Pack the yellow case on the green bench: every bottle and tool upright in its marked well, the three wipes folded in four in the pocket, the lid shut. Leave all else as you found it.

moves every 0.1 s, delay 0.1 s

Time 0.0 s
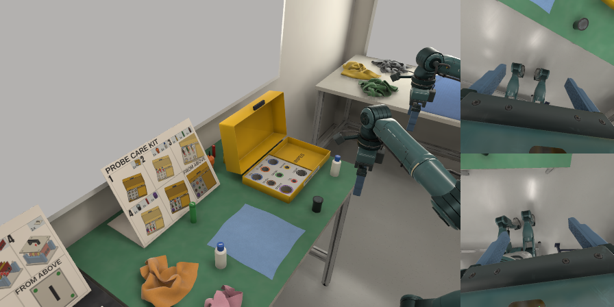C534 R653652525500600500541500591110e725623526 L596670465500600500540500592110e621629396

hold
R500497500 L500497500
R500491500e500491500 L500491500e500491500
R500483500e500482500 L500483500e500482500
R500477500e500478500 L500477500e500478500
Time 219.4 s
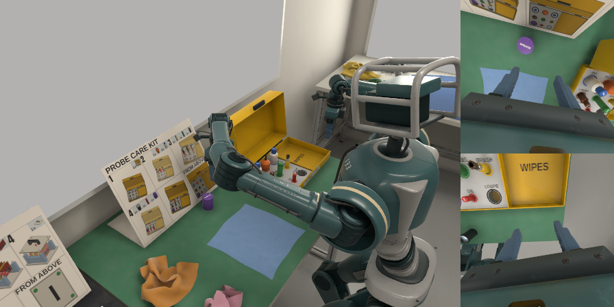C534 R604695578499600501545500589060e678655576 L488703515500600501560499580065e502642441

L482517494
L491521497
L497523499
L499522500
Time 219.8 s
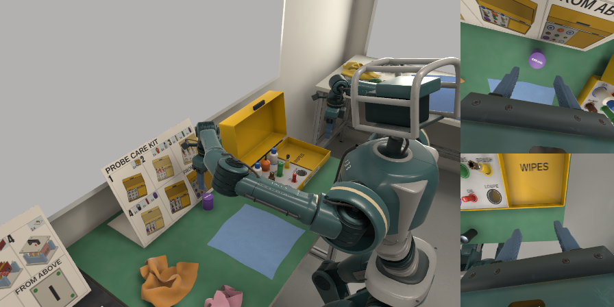C534 R604695578499600501545500589060e678656576 L481712512500600500560500580065e501647441

L500518500
L500514501
L500510500
L500506500
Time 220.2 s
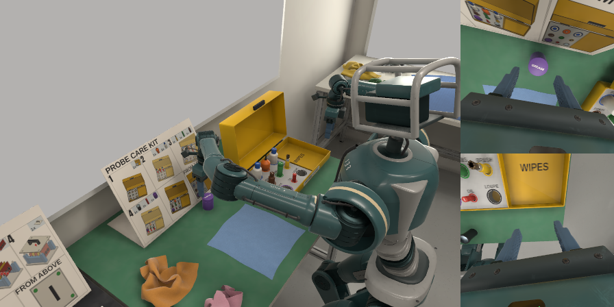C534 R604695578499600501545500589060e678656576 L481719512500600500560500580065e500650441

hold
hold
hold
L500501500
L500503501
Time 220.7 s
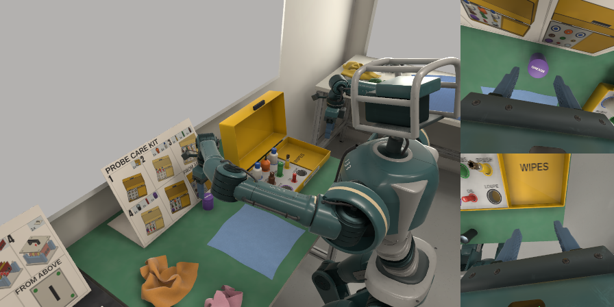C534 R604695578499600501545500589060e678656576 L481720512500600500560500580065e500651441

L500506501
L500509501499500500497
L499511501
L499513501500500500497
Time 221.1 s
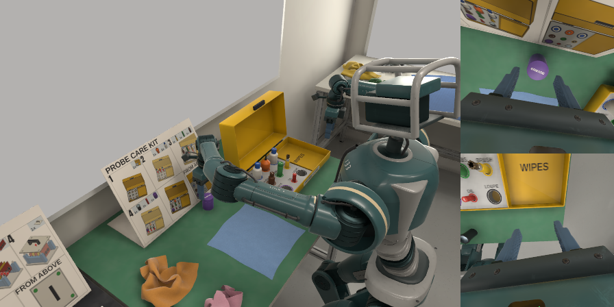C534 R604695578499600501545500589060e678656576 L481723513500600500560500580062e500653443

L500512501
L500510500
L500506500
L500504500
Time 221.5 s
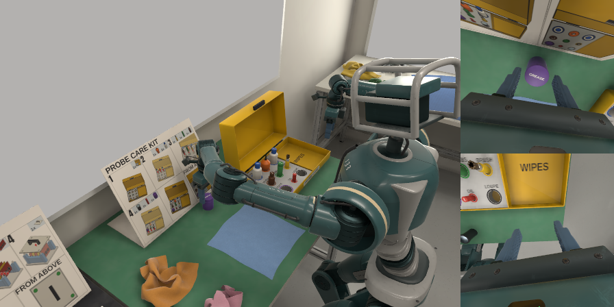C534 R604695578499600501545500589060e678656576 L481728513500600500560500580059e500655443

L500502500
hold
hold
L500500500500500500497
hold
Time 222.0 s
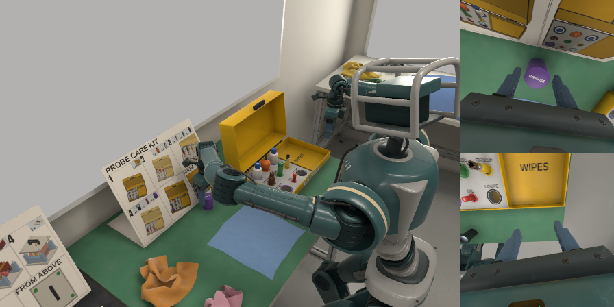C534 R604695578499600501545500589060e678656576 L481729513500600500560500580059e500655443

L500500500500500500497
hold
L500500500500500500497
hold
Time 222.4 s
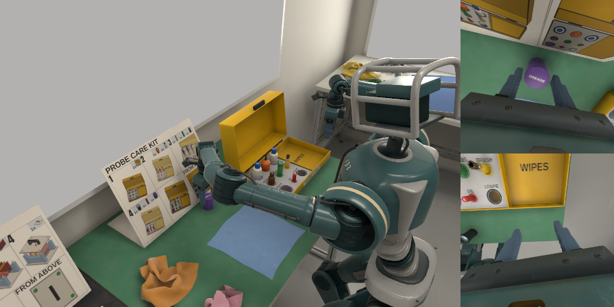C534 R604695578499600501545500589060e678656576 L481729513500600500560500580051e500655443

L500500500500500500497
hold
L500500500500500500497
hold
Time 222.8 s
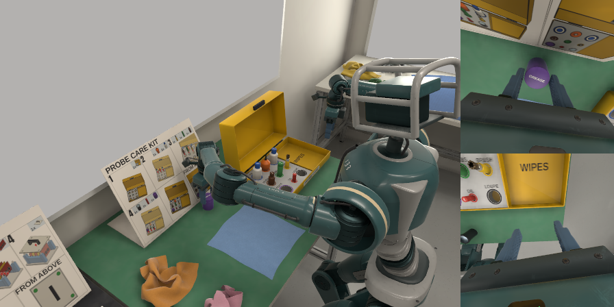C534 R604695578499600501545500589060e678656576 L481729513500600500560500580045e500655443

L500500500500500500497
hold
L500500500500500500497
hold
L500500500500500500497
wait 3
L500497500
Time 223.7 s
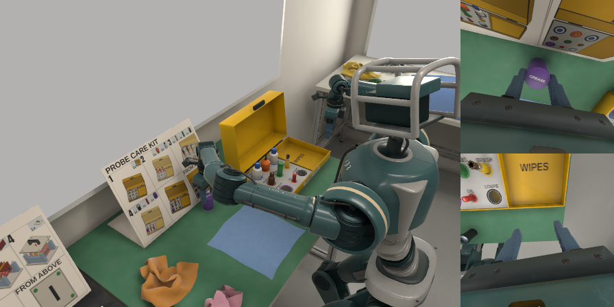C534 R604695578499600501545500589060e678656576 L481729513500600500560500580042e500655443

L500494500
L500489500
L500484500
L500477500
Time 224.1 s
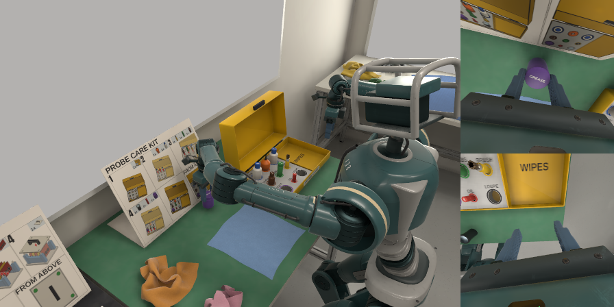C534 R604695578499600501545500589060e678656576 L481724513500600500560500580042e500653443

L501473500
L504471500
L509473500
L519478500e502482496
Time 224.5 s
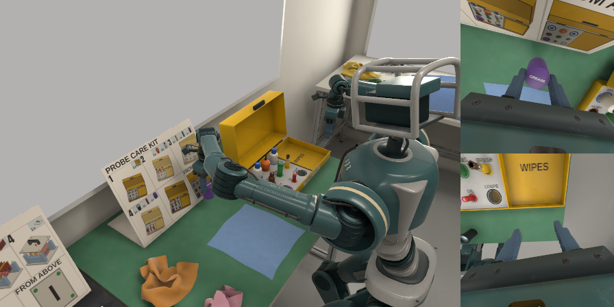C534 R604695578499600501545500589060e678656576 L483712513500600500560500580042e501647441

L530486500
L536493501
L538498501
L539500501
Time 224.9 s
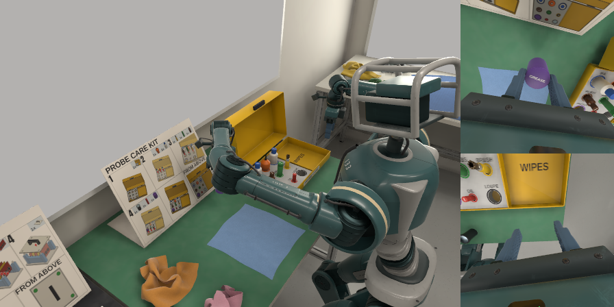C534 R604695578499600501545500589060e678655576 L498708513500600500560500580042e501642439

L539500501
L540500501
L539500501
L539500502
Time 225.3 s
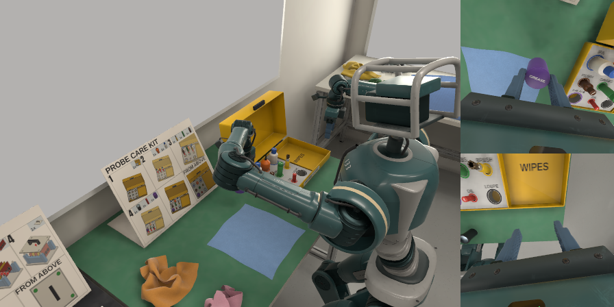C534 R604695578499600501545500589060e678655576 L515708513500600500560500580042e503639441

L539500503
L539501506e509493516
L538501510
L536500513
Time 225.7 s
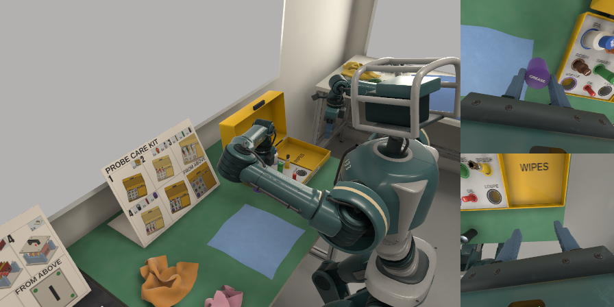C534 R604695578499600501545500589060e678655576 L532709516500600500559500580042e506637448

L535500516
L534501519
L533502521
L532503522
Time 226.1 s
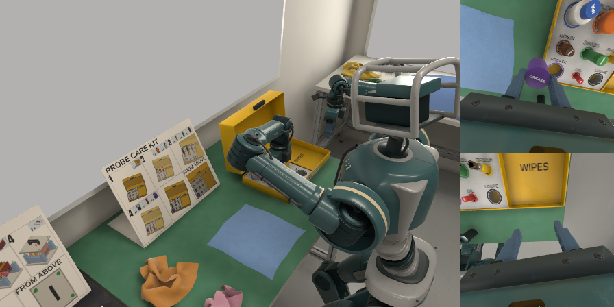C534 R604695578500600501545500589060e678655576 L547709524500600500560500580042e514637460

L529505520
L521510514
L510514507
L503514502e503504505
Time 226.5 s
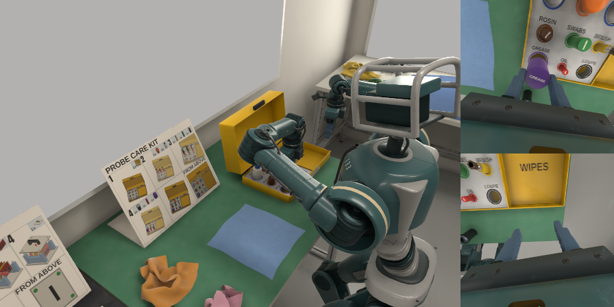C534 R604695578499600501545500589060e678655576 L556713531500600500560500580042e520640468

L500511500
L500507500
L499505500
hold
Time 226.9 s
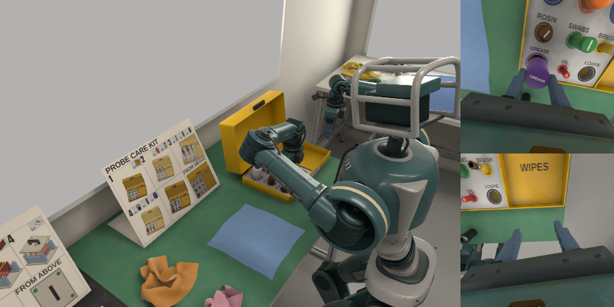C534 R604695578499600501545500589060e678655576 L556717531500600500560500580042e520641469

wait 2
L500501500
hold
L500503499
L501505499
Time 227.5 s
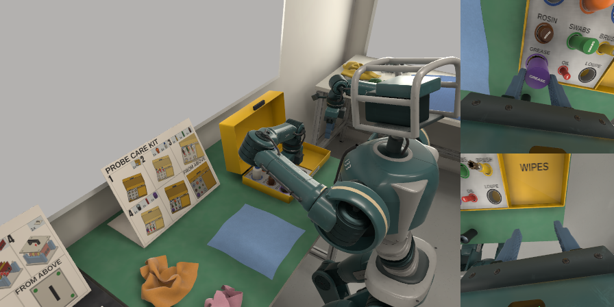C534 R604695578499600501545500589060e678655576 L556717531500600500560500580042e520642469

L500506499
L500505499
L500503500
L500502500
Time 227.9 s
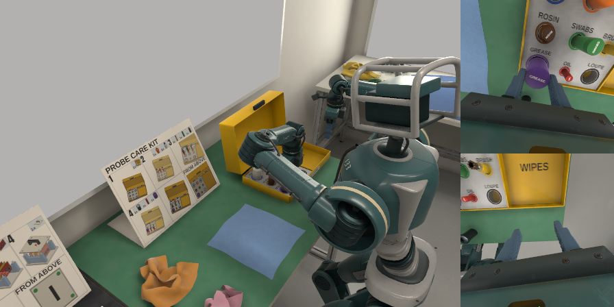C534 R604695578499600501545500589060e678655576 L556720530500600500560500580042e519643469

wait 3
L500500500
hold
L501501500
L501503500
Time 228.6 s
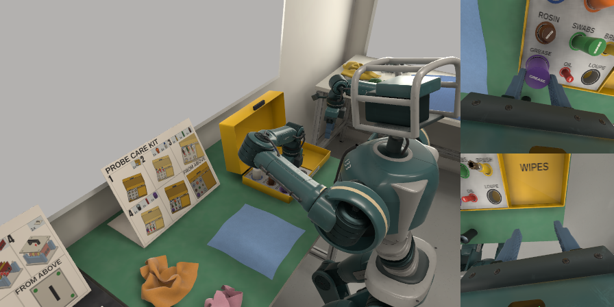C534 R604695578499600501545500589060e678655576 L556720530500600500560500580042e519643469

L501504500
L500505500
L500506500
L500506500
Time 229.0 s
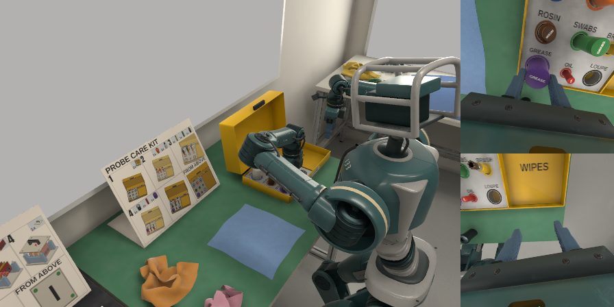C534 R604695578499600501545500589060e678655576 L556723530500600500560500580042e520644470

L500506500
L500506500
L500506500
L500506500
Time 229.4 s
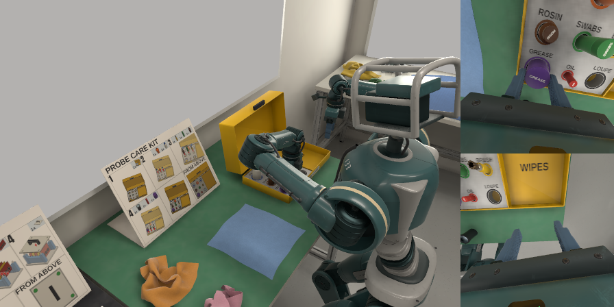C534 R604695578499600501545500589060e678655576 L556725530500600500560500580042e520646470

L500505500
L500503500
L500502500
hold
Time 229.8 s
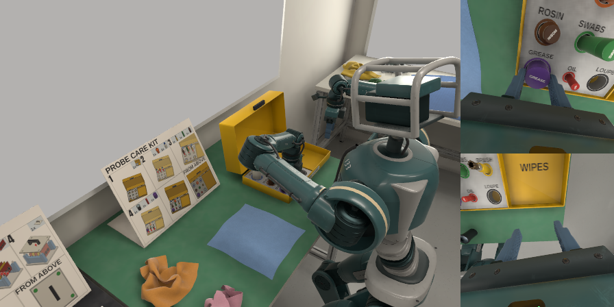C534 R604695578499600501545500589060e678655576 L557727530500600500560500580042e520647470

hold
hold
L500500500500500500514
hold
hold
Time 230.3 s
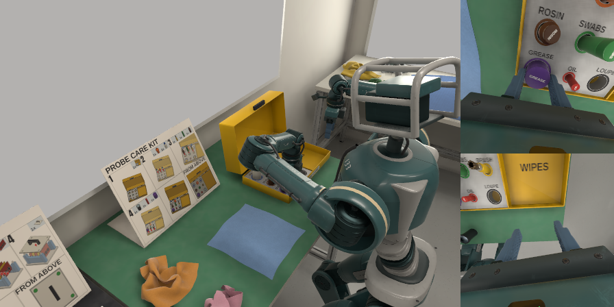C534 R604695578499600501545500589060e678655576 L556727530500600500560500580052e520647470

hold
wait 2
L500498500
L499496500
L499492500
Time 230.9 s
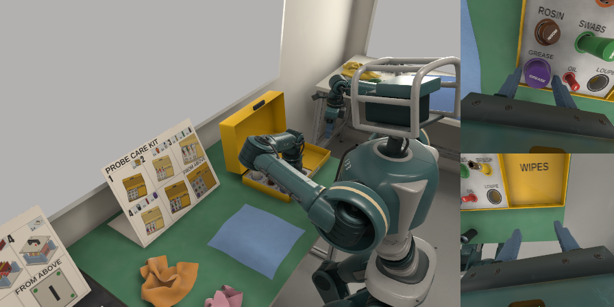C534 R604695578499600501545500589060e678655576 L556727530500600500560500580056e520646470

L500488499
L501483499
L501480500
L500479500
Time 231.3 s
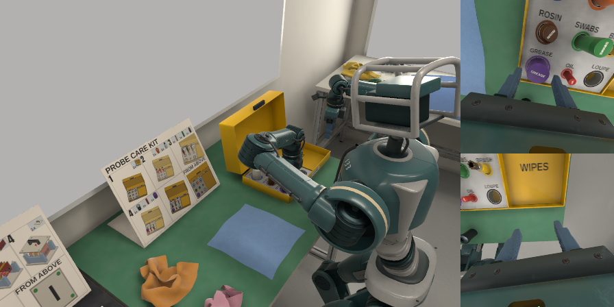C534 R604695578499600501545500589060e678655576 L556721530500600500560500580056e519643469

L500479500
L500482500
L500486500
L499491500
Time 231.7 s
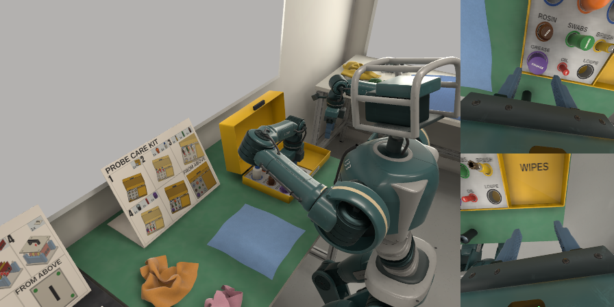C534 R604695578499600501545500589060e678655576 L557712530500600500560500580056e519639468

L500494500
hold
hold
L500500500
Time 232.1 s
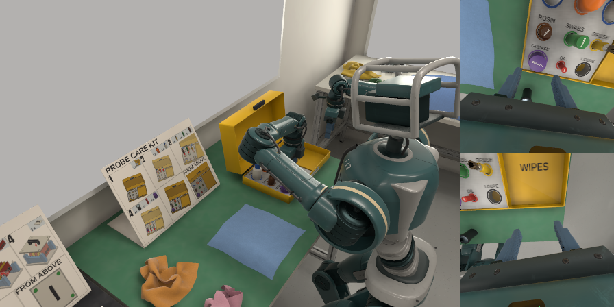C534 R604695578499600501545500589060e678655576 L556710530500600500560500580056e519638467

hold
R500499500
R500495500e499494500 L500495500e501492500
R500487500e499485500 L500487500e501484500
R500480500e499479500 L500480500e501479500
R500476500e499478500 L500476500e500478499
